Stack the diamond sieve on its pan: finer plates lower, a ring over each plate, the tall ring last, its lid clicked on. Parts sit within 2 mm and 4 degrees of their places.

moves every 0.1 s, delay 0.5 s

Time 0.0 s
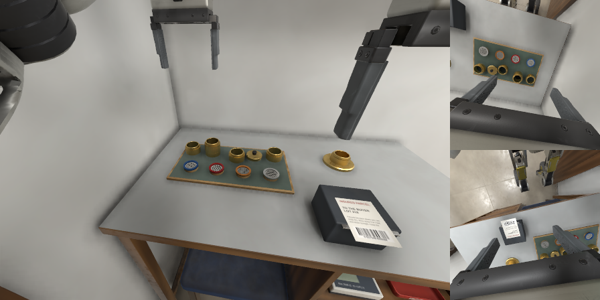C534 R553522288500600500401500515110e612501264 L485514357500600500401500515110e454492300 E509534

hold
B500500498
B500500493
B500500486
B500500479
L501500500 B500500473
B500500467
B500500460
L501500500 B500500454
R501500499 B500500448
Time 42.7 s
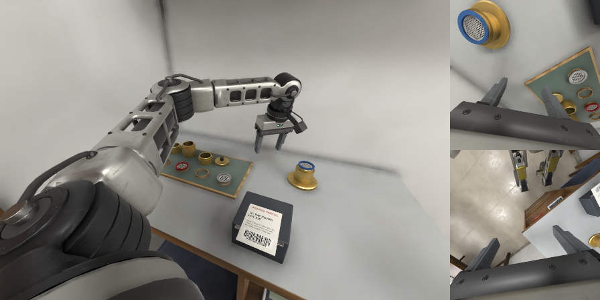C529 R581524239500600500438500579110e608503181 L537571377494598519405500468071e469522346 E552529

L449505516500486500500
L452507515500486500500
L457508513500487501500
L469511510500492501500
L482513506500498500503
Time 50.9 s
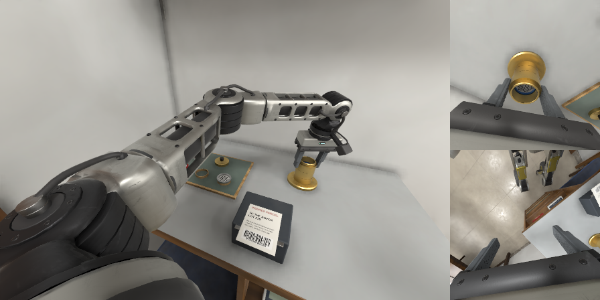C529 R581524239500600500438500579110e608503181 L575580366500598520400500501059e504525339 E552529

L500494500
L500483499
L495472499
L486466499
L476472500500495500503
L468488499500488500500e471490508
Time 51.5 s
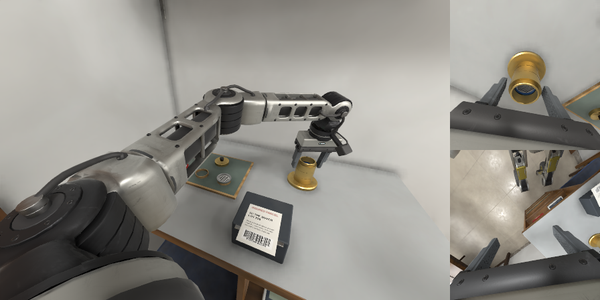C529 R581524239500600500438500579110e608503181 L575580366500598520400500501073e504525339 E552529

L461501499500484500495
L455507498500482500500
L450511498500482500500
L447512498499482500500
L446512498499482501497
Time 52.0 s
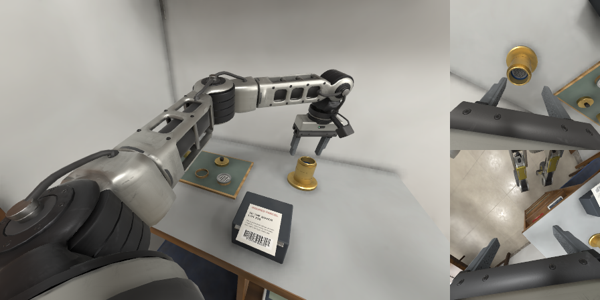C529 R581524239500600500438500579110e608503181 L567566366499598520400500495076e495518342 E552529

L446512498500482501507
L447513498500482501500
L450513498499482500500
L455513499500483500500
L460513499500484500500
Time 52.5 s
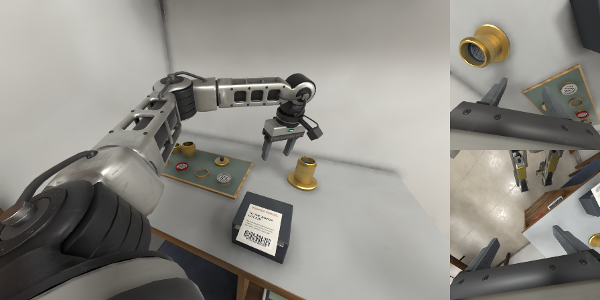C529 R581524239500600500438500579110e608503181 L540571365493598519407501462068e470521346 E552529

L468514498499489501503
L477516499499495501500
L487514500500499501495
L495507500
L499502500
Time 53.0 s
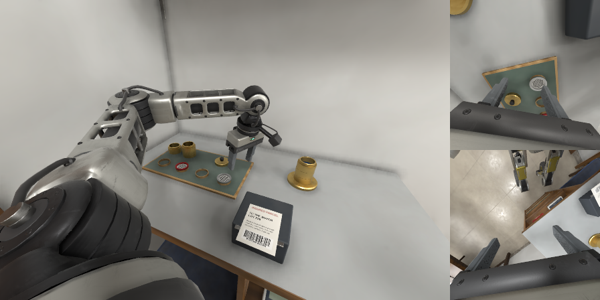C529 R581524239500600500438500579110e608503181 L513578364488598516425501434068e447529343 E552529

L500501500
hold
hold
hold
hold
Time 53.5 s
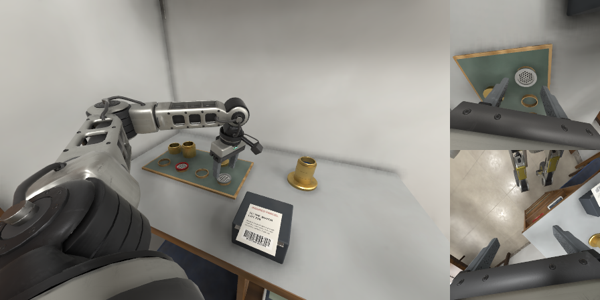C529 R581524239500600500438500579110e608503181 L504584363486598514430500429066e442532341 E552529

L500507500
L500514499
L500515499
L500512500500500499500
L500508500
L500504500
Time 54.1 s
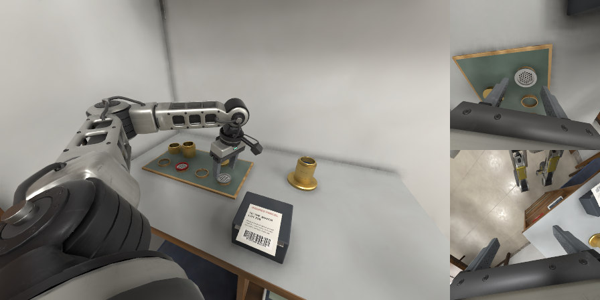C529 R581524239500600500438500579110e608503181 L504586363486598514430500429066e442532341 E552529

hold
hold
L500500500500500500478
hold
hold
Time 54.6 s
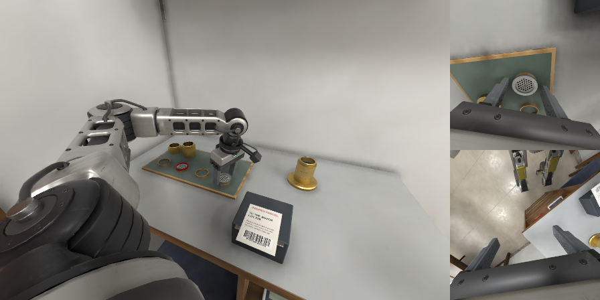C529 R581524239500600500438500579110e608503181 L504591363486598514430500429066e442533341 E552529

hold
hold
hold
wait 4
L502490500
L506480500
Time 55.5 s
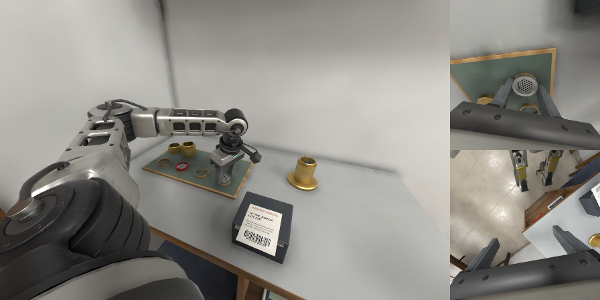C529 R581524239500600500438500579110e608503181 L504592363486598514430500429050e442533341 E552529

L517476501500503500500e514488505
L528477501500507500500
L536479502500512500500
L540482502500515500500
L543483501500516500500
L547483501500517500500
L549483502501517500500
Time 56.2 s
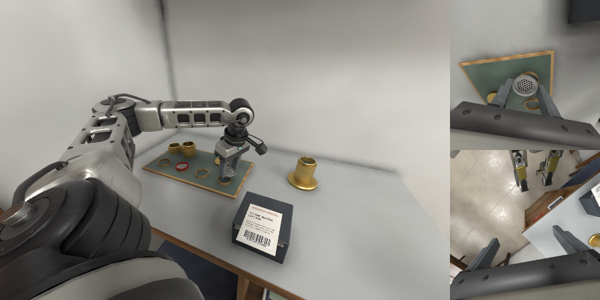C529 R581524239500600500438500579110e608503181 L512582363487598515426500432050e448529343 E552529

L549484502501516500500e543487499
L549484501500516499500e543487496
L549484502500516499500
L547485502500517500500
L544487501501517500500
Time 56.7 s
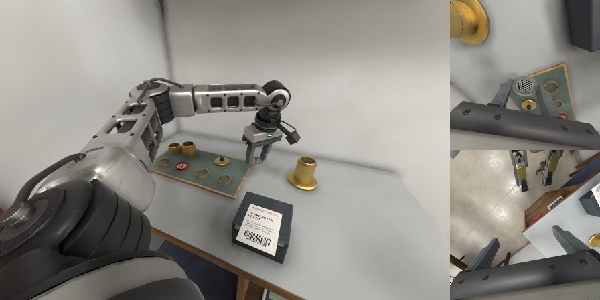C529 R581524239500600500438500579110e608503181 L536572364491598518409500458050e469522346 E552529

L539490501501515499500
L533494501500513499500
L525500501
L517506501501502500500
L509506501
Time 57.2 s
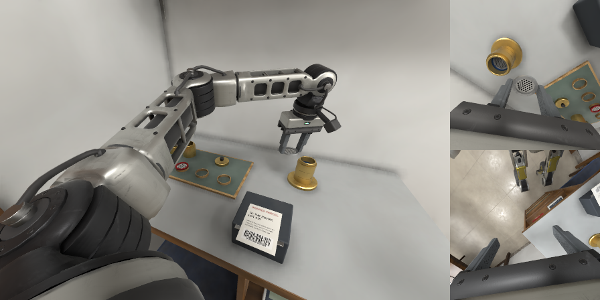C529 R581524239500600500438500579110e608502181 L562564365497598519401499488050e493517342 E552529

L503503500
hold
hold
hold
hold
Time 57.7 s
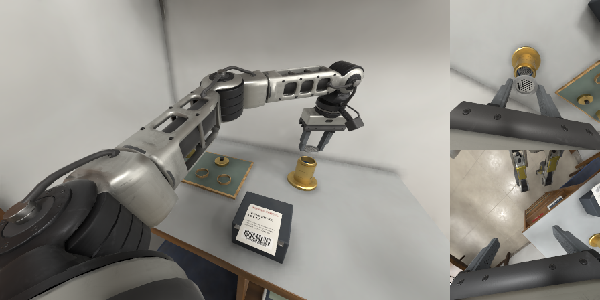C529 R581524239500600500438500579110e608502181 L575564365500598520400500501050e505517337 E552529

hold
L499508500
L499517500
L499519501
L500515500
L500510499
L500506500
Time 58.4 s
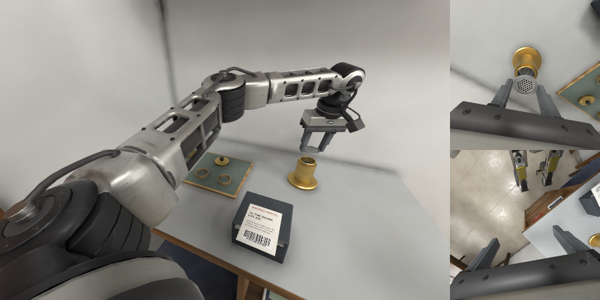C529 R581524239500600500438500579110e608502181 L575565365500598520400500500050e505518338 E552529

L500504501
L500503500
hold
hold
hold
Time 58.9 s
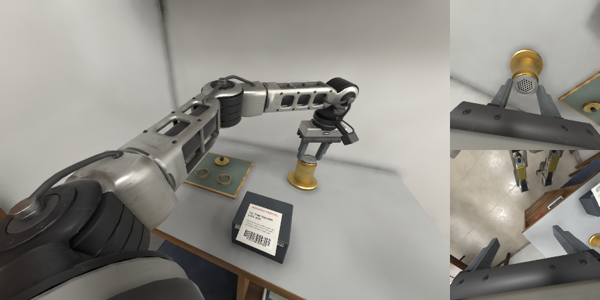C529 R581524239500600500438500579110e608502181 L574573365500598520400500500050e504521339 E552529

L500501500500500500516
hold
hold
hold
L500494500
L500484500
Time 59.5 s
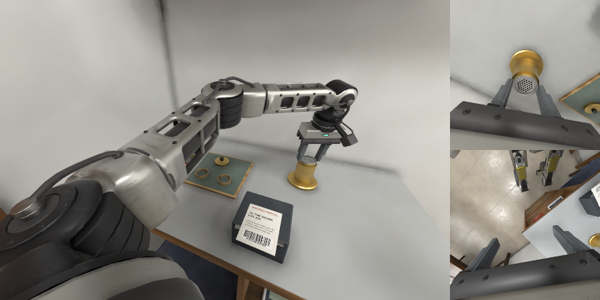C529 R581524239500600500438500579110e608502181 L574574365500598520400500500055e504522339 E552529

L491477504500499500500
L476477510499497500500
L462483515499494500504
L454492518500491500500
L451499520500490500500
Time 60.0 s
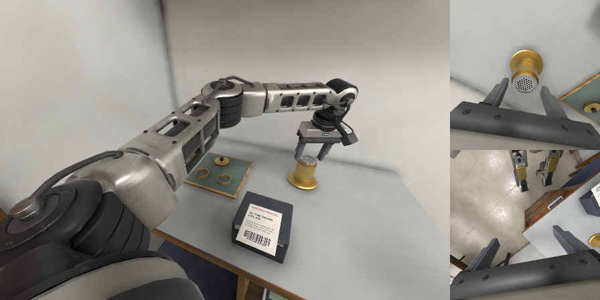C529 R581524239500600500438500579110e608502181 L574571365500598520400500500066e504520339 E552529

L451503520500491500500e459500508
L452504519500491500500
L452504519500491501500
L451504520500491501503
L451504520500491500500
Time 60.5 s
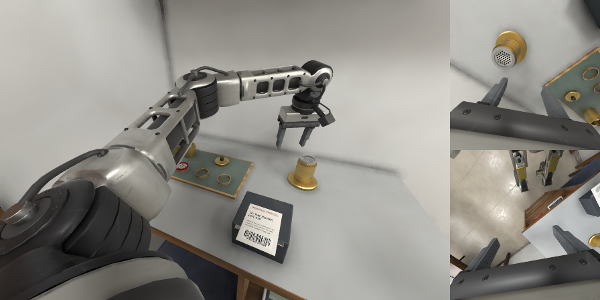C529 R581524239500600500438500579110e608502181 L554563374498598520401501488070e486518344 E552529

L451503519499491500496
L451503519499492500500
L452503520500492500500
L452504520500491501500
L451504519500491501500
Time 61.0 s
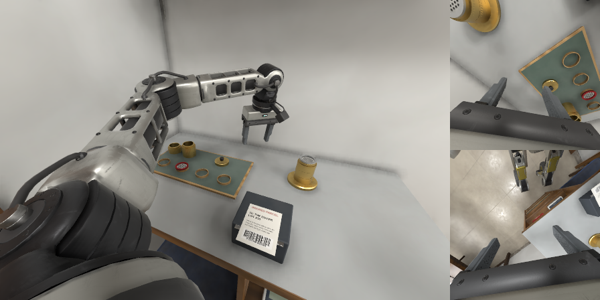C529 R581524239500600500438500579110e608503181 L527566385495598519404501471073e464521345 E552529

L451503519500491500500
L452503520500491500505
L452504520500491501500
L451504519501491501497
L451503519501491500500
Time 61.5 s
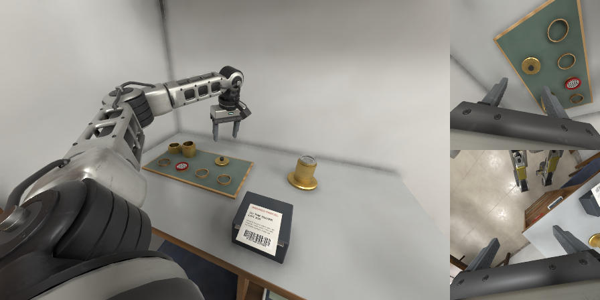C529 R581524239500600500438500579110e608503181 L500568395491598517410500456069e448526343 E552529

L452504520500491500500
L452506520500491501500
L454509519500491501500
L456514517500491500500
L466518513501494500504
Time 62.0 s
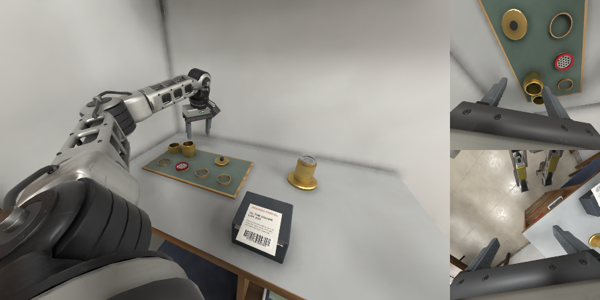C529 R581524239500600500438500579110e608502181 L473569406489598516419501441072e439530339 E552529

L480519508
L492515504
L498508501
L500503500500500500500
hold
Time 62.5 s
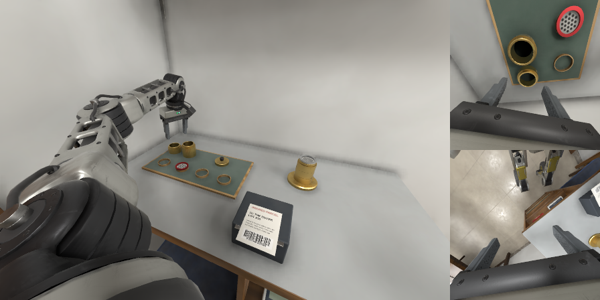C529 R581524239500600500438500579110e608502181 L449576416487598514430500429073e438532339 E552529

hold
L501500500500500500503
hold
L500500500500500500495
hold
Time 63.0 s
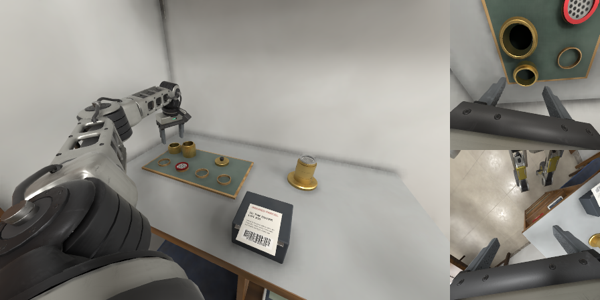C529 R581524239500600500438500579110e608502181 L447580417486598514430500429076e438533339 E552529

hold
hold
hold
L501508500
L501516500
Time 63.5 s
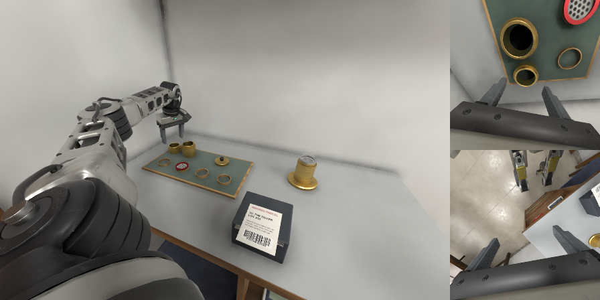C529 R581524239500600500438500579110e608502181 L447580417486598514430500429074e438533339 E552529

L500519500
L500519500
L500518500
L500515500
L500509500500500500500
L500504500
L501501500
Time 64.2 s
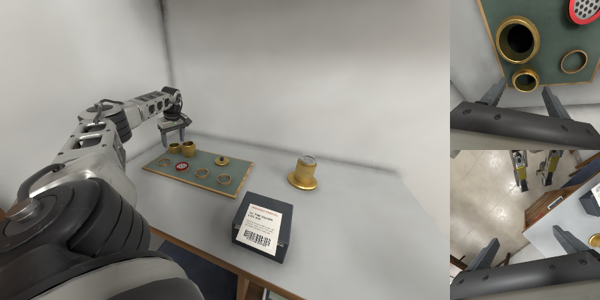C529 R581524239500600500438500579110e608502181 L447587417486598514430500429074e438534339 E552529

hold
hold
L500500500500500500478
hold
hold
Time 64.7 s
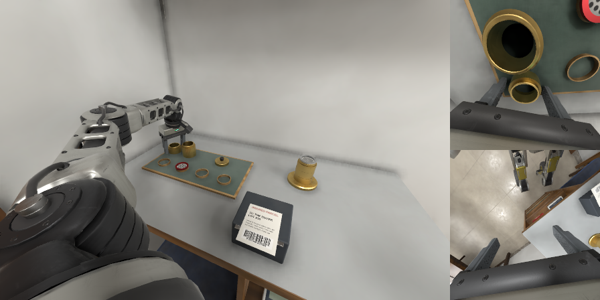C529 R581524239500600500438500579110e608502181 L447593417486598514430500429074e438535339 E552529

L500500500
hold
L500500500500500500492
hold
hold
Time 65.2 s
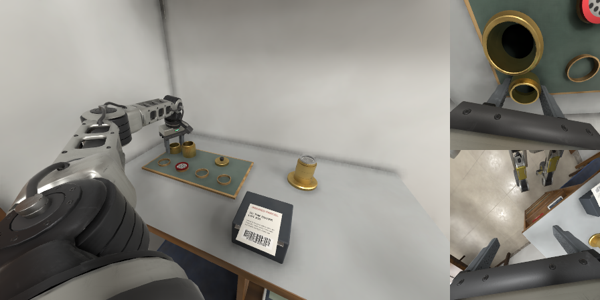C529 R581524239500600500438500579110e608502181 L447592416486598514430500429059e438535339 E552529

L500489500
L500475500
L502461499
L505452498
L511448496
L517449493
L526456490500504501500
L535464486500508500500
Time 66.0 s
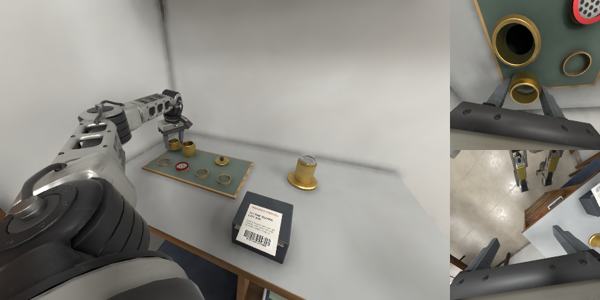C529 R581524239500600500438500579110e608502181 L447583416486598514430500429059e438533339 E552529

L543478483500510500500
L548490481500510500500
L550498481499510500500e506495501
L551502480499509500500
L551503480500509500500
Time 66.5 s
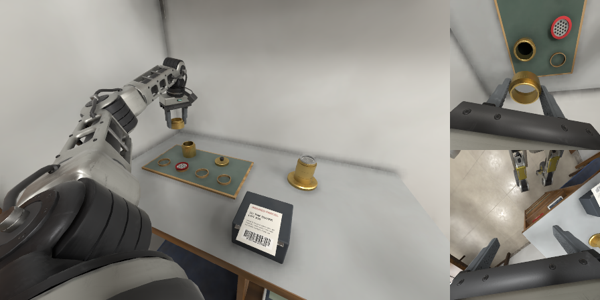C529 R581524239500600500438500579110e608502181 L459558412487598515426500433059e442528340 E552529

L551503480500509499500
L551503480500509499500
L551503480499509500500
L550503480499509500500
L550502480500509499500
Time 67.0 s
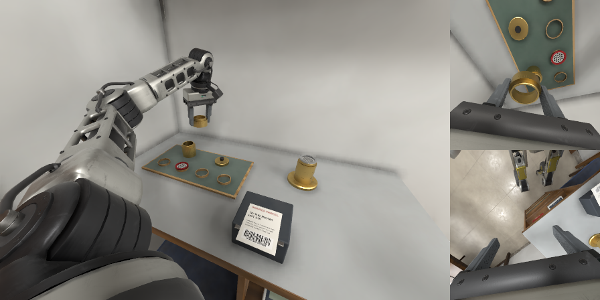C529 R581524239500600500438500579110e608502181 L486556401489598517415499448059e446526342 E552529

L550502479500509499500
L550502480500509500500
L551502480500510500500e535491502
L551502480500509500500
L550502480500509499500
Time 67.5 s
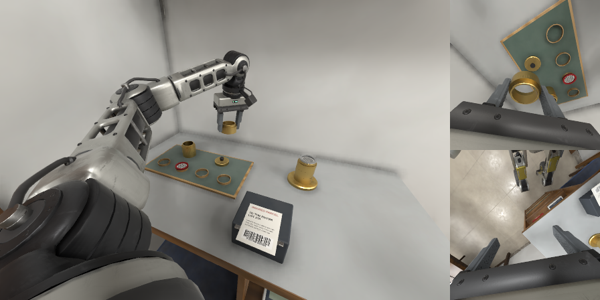C529 R581524239500600500438500579110e608502181 L514558390493598518407500463059e458523345 E552529

L550503480500509499500
L550502480500509500500
L550502480501510500500
L549504480501511500500
L545508482500510500500
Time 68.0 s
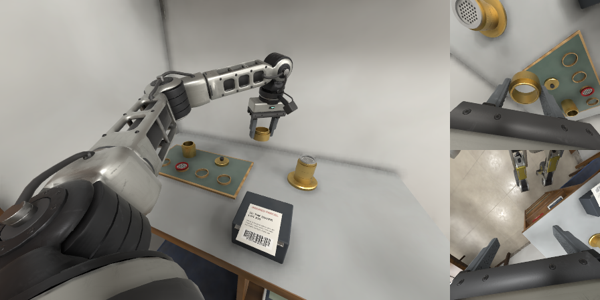C529 R581524239500600500438500579110e608502181 L542560379496598519402500480059e478520345 E552529

L534511487500506499500
L520512492
L508508497
L502503499
hold
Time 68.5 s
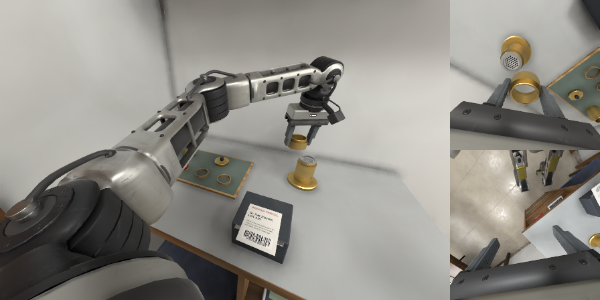C529 R581524239500600500438500579110e608502181 L569562368499598520400499499059e501520340 E552529

hold
hold
hold
hold
L499501500
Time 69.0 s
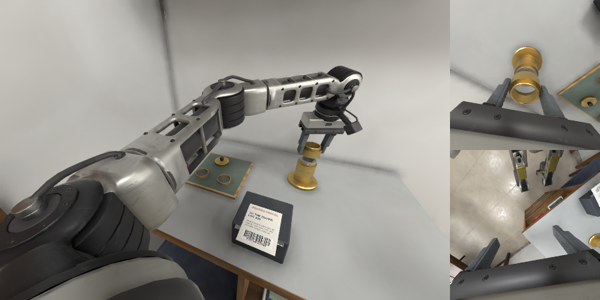C529 R581524239500600500438500579110e608502181 L575566366500598520400500501059e505522338 E552529

L499503500
L500504500
L500504499
L500504499
L499505500
L499505500
L500505500
L500504500
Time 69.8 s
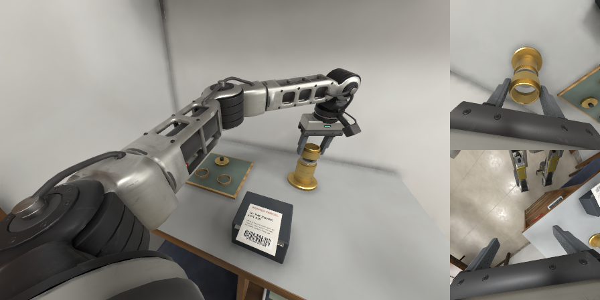C529 R581524239500600500438500579110e608502181 L575568366500598520400500501059e504522339 E552529

L500504500
L500505500
L500505500
L500504500
L499504500
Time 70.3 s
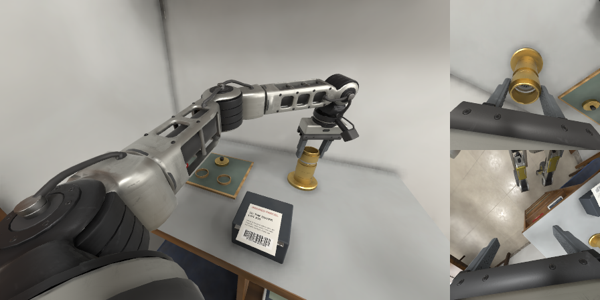C529 R581524239500600500438500579110e608502181 L574571366500598520400500501059e504524339 E552529

L499503499
L500501499
L500500500
hold
hold
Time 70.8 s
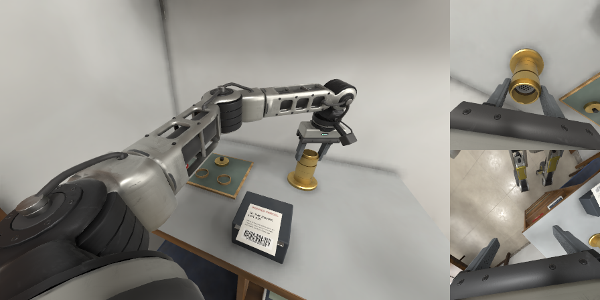C529 R581524239500600500438500579110e608502181 L574574366500598520400500501059e504525340 E552529

L500501500500500500514
hold
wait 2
L500494500
L500483500
L496472500
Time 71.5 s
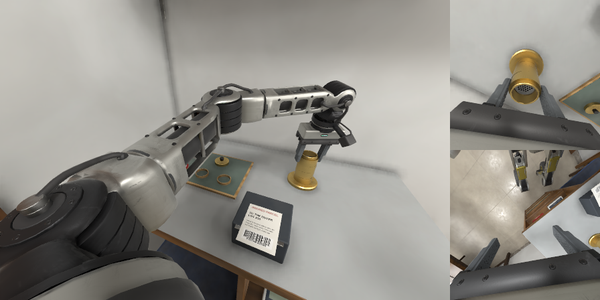C529 R581524239500600500438500579110e608502181 L574574366500598520400500501073e504525340 E552529

L488465502
L474471504500497500500
L459488506500491500500
L450502508500487500503e453498513
L447508508500487500500e452501511
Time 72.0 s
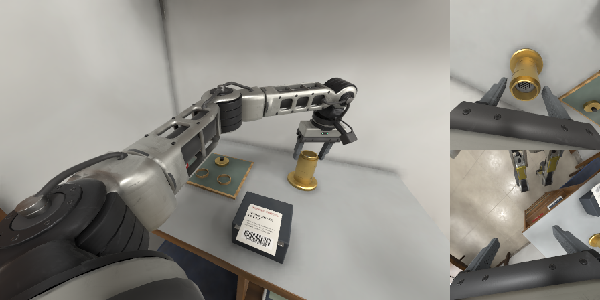C529 R581524239500600500438500579110e608502181 L574569366500598520400500501073e504522339 E552529

L447510507499488501495e452507508
L447511508499489501500
L447511508500489501500
L448511507500489500500
L448510507500489500500
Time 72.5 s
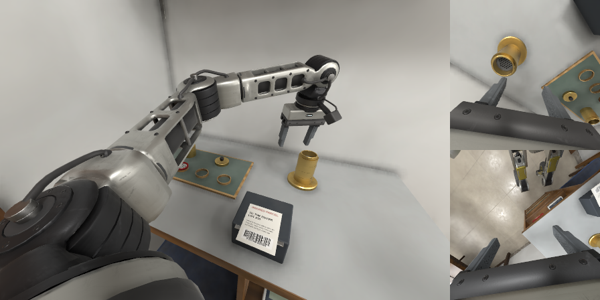C529 R581524239500600500438500579110e608502181 L555561369498598520401501487076e483519345 E552529

L448510508499489501500
L448511507499489501503
L448511507500489500500
L447510507500490500494
L447510507500490500500
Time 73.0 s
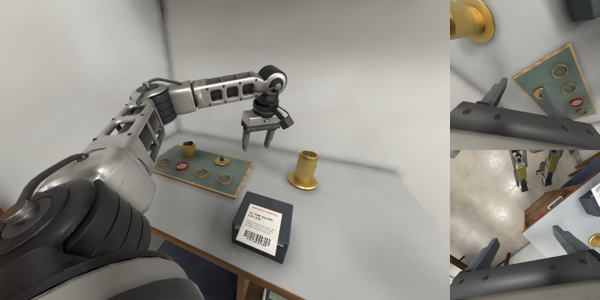C529 R581524239500600500438500579110e608503181 L525567373494598519406501466071e457526345 E552529

L448511508500489501493
L448511508500488501500
L449512507500488500500
L451514507500488500500
L460515505500491500500
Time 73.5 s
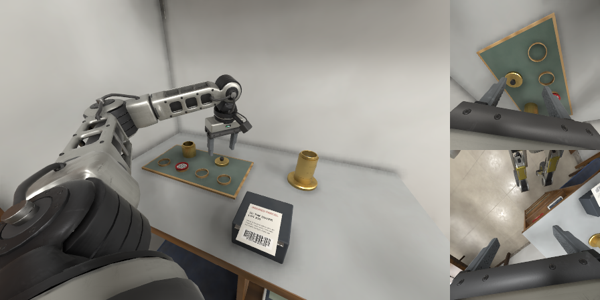C529 R581524239500600500438500579110e608503181 L496573377490598517415501448068e435533337 E552529

L474516504500496501500e490508489
L487513502
L496507501500500500500
L499503500
hold
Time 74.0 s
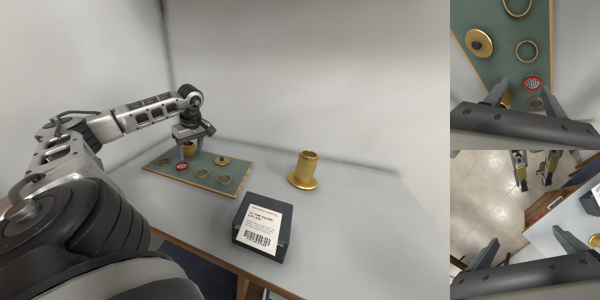C529 R581524239500600500438500579110e608503181 L468580381487598514429500430067e421539326 E552529

hold
hold
hold
hold
L500507500
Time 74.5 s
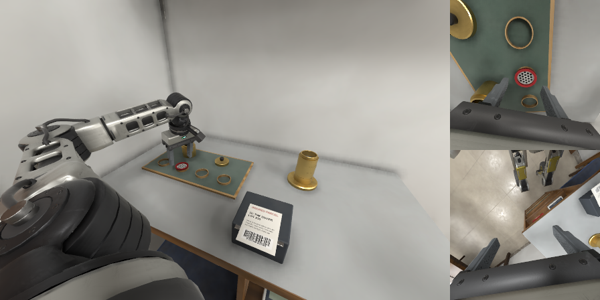C529 R581524239500600500438500579110e608503181 L463585382486598514430500429067e419540325 E552529

L500514499
L500515499
L500512500
L500507500
L500503500
L501501500
hold
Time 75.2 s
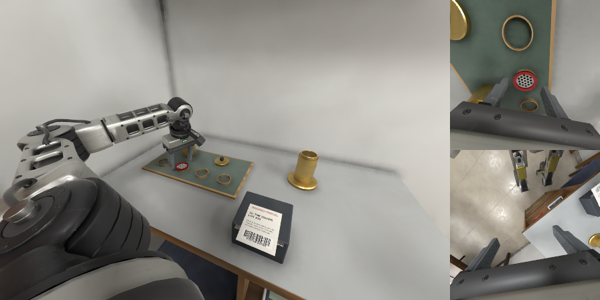C529 R581524239500600500438500579110e608503181 L463589381486598514430500429067e419540324 E552529

hold
L500500500500500500477
hold
hold
hold
hold
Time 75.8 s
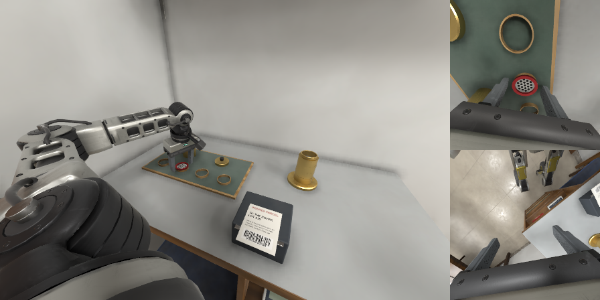C529 R581524239500600500438500579110e608503181 L463591381486598514430500429067e419540324 E552529

hold
L502490500
L506480499
L520476497500503500500
L535476495500507500500
L545479494500510500500
L548483493500511500500
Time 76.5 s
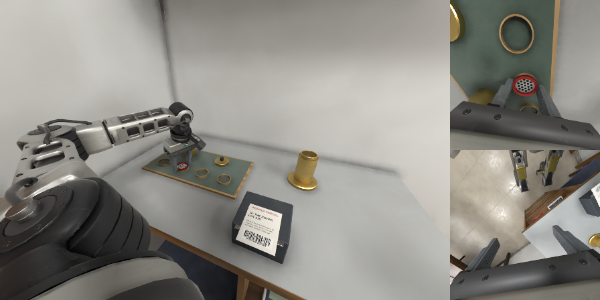C529 R581524239500600500438500579110e608502181 L463591381486598514430500429050e419540324 E552529

L548486493500511500500
L549487493500510500500
L550487493500510500500
L549487493500510500500e535485516
L549487493500510500500
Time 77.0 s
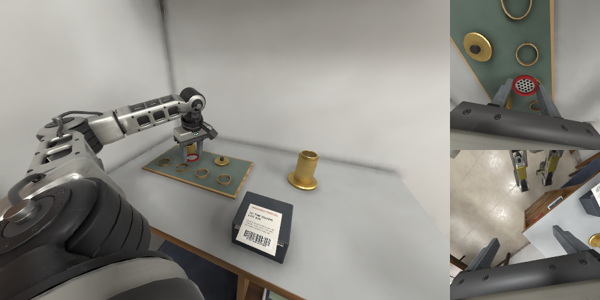C529 R581524239500600500438500579110e608502181 L480579379488598516422500437050e428536333 E552529

L549486494500510499500
L549487493500511499500
L550487493500511499500
L550487493500510500500
L549487493500510500500
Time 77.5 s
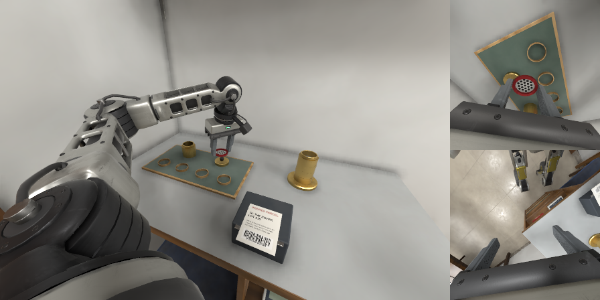C529 R581524239500600500438500579110e608502181 L507571375490598518411499454050e447528343 E552529

L549487493500510500500
L549487493501510499500
L549487493501511499500e544488492
L549488493500511500500e545488488
L548490493500511500500
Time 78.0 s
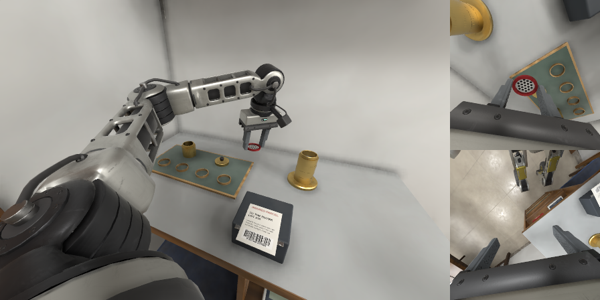C529 R581524239500600500438500579110e608502181 L535564371494598519404499472050e471522346 E552529

L545494493500511499500
L532501495501507499500
L519507498
L508506500
L502503500
